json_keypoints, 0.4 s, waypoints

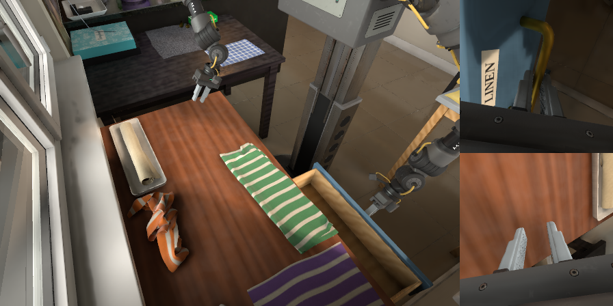R 445 -261 911, 53 0 -85, 85 -4 53, 30. L 114 466 702, 55 -3 -84, -83 5 -55, 12. Camera 783 602 1606, -32 -57 -76, -86 51 -1
{"right": {"points": [381.2, -260.7, 1012.6, 423.4, -260.0, 897.5, 466.0, -261.9, 924.1]}, "left": {"points": [47.9, 469.6, 802.6, 100.4, 466.3, 693.6, 126.8, 464.8, 711.0]}}

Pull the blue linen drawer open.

{"right": {"points": [380.8, -260.6, 1012.7, 423.1, -259.9, 897.6, 465.6, -261.8, 924.2]}, "left": {"points": [-11.5, 474.1, 803.2, 42.5, 471.5, 695.2, 64.3, 470.0, 709.3]}}
